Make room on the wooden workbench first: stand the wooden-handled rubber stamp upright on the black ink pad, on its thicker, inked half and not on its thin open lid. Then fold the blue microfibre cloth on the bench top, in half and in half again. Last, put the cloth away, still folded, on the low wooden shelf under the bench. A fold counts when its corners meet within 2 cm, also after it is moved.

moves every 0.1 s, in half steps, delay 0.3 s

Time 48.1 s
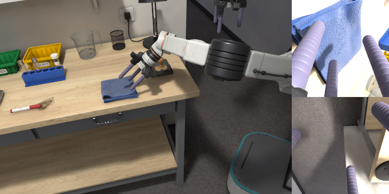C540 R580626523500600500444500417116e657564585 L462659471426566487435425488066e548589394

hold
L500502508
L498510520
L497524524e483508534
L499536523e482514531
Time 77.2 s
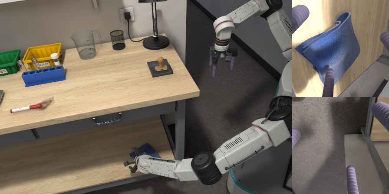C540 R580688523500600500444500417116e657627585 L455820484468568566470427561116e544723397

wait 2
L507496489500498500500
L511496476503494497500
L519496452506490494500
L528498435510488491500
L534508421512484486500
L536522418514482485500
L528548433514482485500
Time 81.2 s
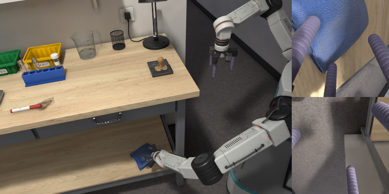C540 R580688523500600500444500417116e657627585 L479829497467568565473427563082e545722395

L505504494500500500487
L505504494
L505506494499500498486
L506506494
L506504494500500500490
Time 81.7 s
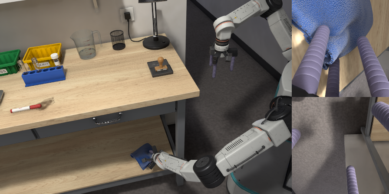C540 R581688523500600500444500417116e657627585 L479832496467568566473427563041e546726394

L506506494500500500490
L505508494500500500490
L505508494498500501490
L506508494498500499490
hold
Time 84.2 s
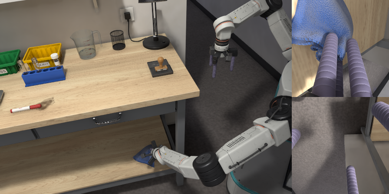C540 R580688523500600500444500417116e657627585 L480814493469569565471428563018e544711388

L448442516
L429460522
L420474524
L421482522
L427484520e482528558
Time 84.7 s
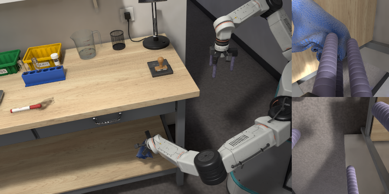C540 R581688523500600500444500417116e657627585 L471795495470572563470430565018e544703385

L443486517e486524550
L464492511e490516536
L481494506e494508523
Le497504511
hold
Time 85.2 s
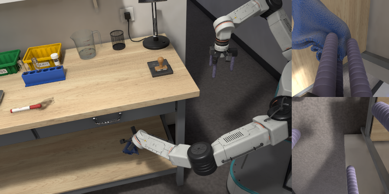C540 R580689523500600500444500417116e657627585 L452791501471572563470430565018e539708399

hold
L502496499
hold
hold
hold
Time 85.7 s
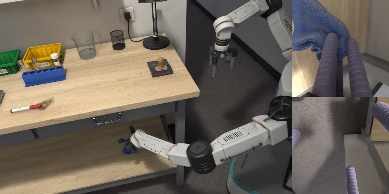C540 R580688523500600500444500417116e657627585 L450791501470572563470430565018e539709401

hold
hold
hold
hold
L502496499501498496500
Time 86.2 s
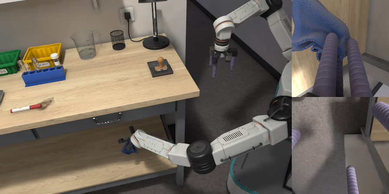C540 R580688523500600500444500417116e657627585 L450791501470572563470430565018e539709401

L502494499502494493500
L502490501507488489500
L502490501512484484500
L502490499513480479500
L504488499514476479500
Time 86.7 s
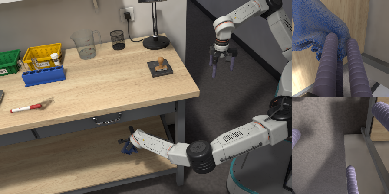C540 R580688523500600500444500417116e657627585 L450791501471572563465430563018e539709401

L504488499514476479500
L502488499516476476500
L502488499516476476500
L504488499516476476500
L504488499516476476500
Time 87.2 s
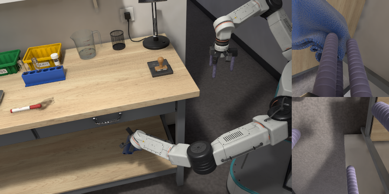C540 R580688523500600500444500417116e657627585 L451789501471569567441432544017e539708400

L504490499514476477500
L502490501514476479500e501506498
L502488501514476479500
L504488499516476476500
L501488498516476476500
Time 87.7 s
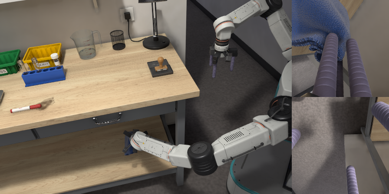C540 R580688523500600500444500417116e657627585 L451786501471566570420443520017e539706398

L502490499514478477500
L502488501514478479500
L502488499514476479500
L501488498514476477500
L502488499514478479500
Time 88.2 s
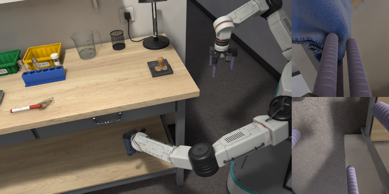C540 R580688523500600500444500417116e657627585 L451784501469562572408461494016e540706396

L504490499513482481500
L502492499509486487500
L502492499506492492500
L502494501503496495500
hold
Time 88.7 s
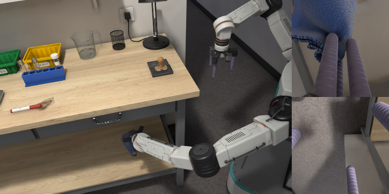C540 R580688523500600500444500417116e657627585 L451782500466559573406480472016e540704394

hold
L502498499
hold
hold
hold
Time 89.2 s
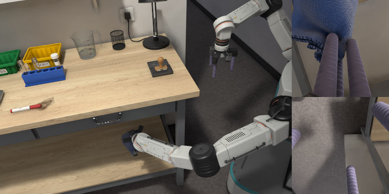C540 R580688523500600500444500417116e657627585 L451782500466559573406484470016e540703394

hold
hold
L501498502499502502500
L501498502496504507500
L501502502493510512500
L501502504490516516500
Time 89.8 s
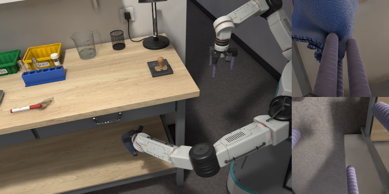C540 R580688523500600500444500417116e657627585 L451782500466559573406483470016e540703394

L502504506487520519500
L500504506484522524500
L500506506485524526500
L500506506485524526500
L499506504485524526500
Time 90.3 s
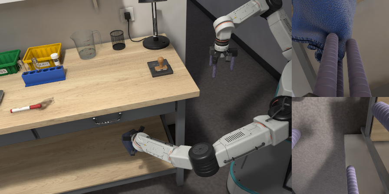C540 R580688523500600500444500417116e657627585 L451783501467560573406470482016e540705395

L499504504484524524500
L499506504484524524500
L500506506484524524500
L502506506485522526500
L499504504487522525500
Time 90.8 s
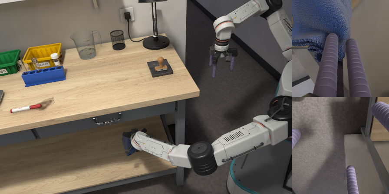C540 R580688523500600500444500417116e657627585 L451786503469564571415449509016e539707398

L499504504486524523500
L499506504484524524500e498514515
L500506506485524526500
L502508506485522526500
L515522500486522523500
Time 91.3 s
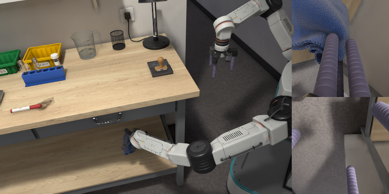C540 R580688523500600500444500417116e657627585 L450788504470567568432435534015e538708401

L527536494487520521500
L542552487491516517500
L551558482495512512500
L557562481499510509500
L555560483499508509500
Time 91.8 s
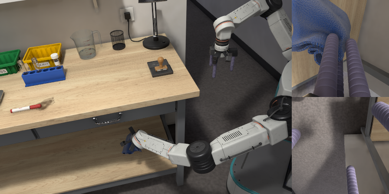C540 R580688523500600500444500417116e657627585 L453795504469569565457429555015e539711402

L555558483498508507500
L555558483498508507500
L557556481
L558552484499502502500
L557548487
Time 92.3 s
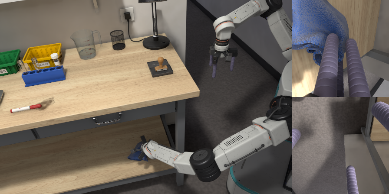C540 R580688523500600500444500417116e657627585 L467812500469568566468427561015e543716395

L551544489
L533538490
L512534492
L501528496
L497520497
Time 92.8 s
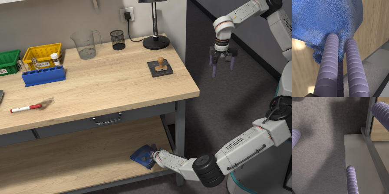C540 R580688523500600500444500417116e657627585 L481827495469568566471427562015e545720392

L499510496
L501506498
L501506498498502501500
L501504498
hold
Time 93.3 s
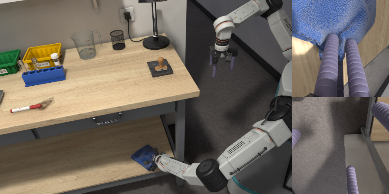C540 R581688523500600500444500417116e657627585 L482833494469568566471427561015e549728391

L501504498498500501513
L500500500
L499496502498500501522
L499498502
L501498502499500498515
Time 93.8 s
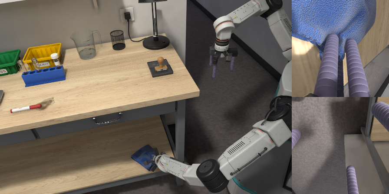C540 R581688523500600500444500417116e657627585 L482833494469568567471426561020e549728391

L499496504
L499498502498500499514
L499498504
L499498504500500500513
L500498506
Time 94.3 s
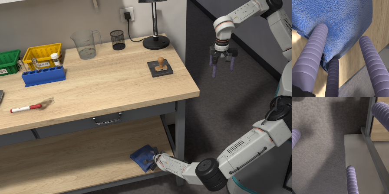C540 R581688523500600500444500417116e657627585 L482832495469568567471426561056e548727392

L501498502499500498500
L499490502
L496476501499500498503
L489456497e495478489
L475438493500500500507e497476484
